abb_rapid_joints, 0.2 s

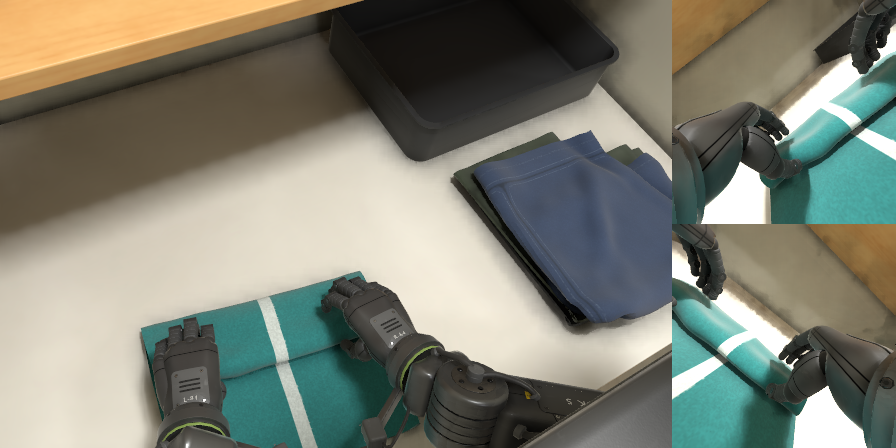R joints -17 17 -50 111 -58 -52 75, 342 -24 45, 42 9 -91, 91 -1 42, 37, tips 13 16 104, 18 64 105, 4 67 105, -10 67 102, -23 68 92. L joints -25 28 -24 115 -17 -22 39, 370 130 44, 38 -20 -90, -88 23 -42, 38, tips 13 -16 104, 18 -66 105, 4 -66 105, -10 -66 102, -23 -68 92. Torso joints 840. Base. Camera 129 202 737, 41 -36 -84, -49 -86 13
T_ROB_R: MoveAbsJ [-16.5,17.1,-49.7,110.6,-58.0,-52.1,75.4], vmax, fine, tool0;
T_ROB_R: g_MoveTo 37.5;
T_ROB_R: Set_thumb [12.8,15.6,104.2];
T_ROB_R: Set_index [17.5,64.3,105.2];
T_ROB_R: Set_middle [3.6,67.1,104.9];
T_ROB_R: Set_ring [-10.3,66.5,102.5];
T_ROB_R: Set_little [-23.1,67.9,91.7];
T_ROB_L: MoveAbsJ [-24.7,27.5,-23.7,114.9,-16.7,-21.9,38.9], vmax, fine, tool0;
T_ROB_L: g_MoveTo 37.7;
T_ROB_L: Set_thumb [13.1,-15.9,104.3];
T_ROB_L: Set_index [17.5,-66.0,105.5];
T_ROB_L: Set_middle [3.7,-66.5,105.2];
T_ROB_L: Set_ring [-10.3,-66.2,102.2];
T_ROB_L: Set_little [-23.1,-68.0,91.8];
Set_torso [840.1];
Set_base [0.0,0.0,0.0];

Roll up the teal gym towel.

T_ROB_R: MoveAbsJ [-16.1,16.8,-50.3,106.9,-61.9,-50.6,80.2], vmax, fine, tool0;
T_ROB_R: g_MoveTo 26.9;
T_ROB_R: Set_thumb [13.8,27.6,102.2];
T_ROB_R: Set_index [17.5,57.3,104.2];
T_ROB_R: Set_middle [3.6,62.0,104.9];
T_ROB_R: Set_ring [-10.3,65.5,102.5];
T_ROB_R: Set_little [-23.0,67.1,91.8];
T_ROB_L: MoveAbsJ [-25.4,25.2,-22.6,111.5,-19.0,-17.7,38.8], vmax, fine, tool0;
T_ROB_L: g_MoveTo 27.0;
T_ROB_L: Set_thumb [13.1,-26.9,102.3];
T_ROB_L: Set_index [17.5,-58.0,104.5];
T_ROB_L: Set_middle [3.7,-61.5,104.1];
T_ROB_L: Set_ring [-10.3,-65.6,102.2];
T_ROB_L: Set_little [-23.1,-67.8,91.7];
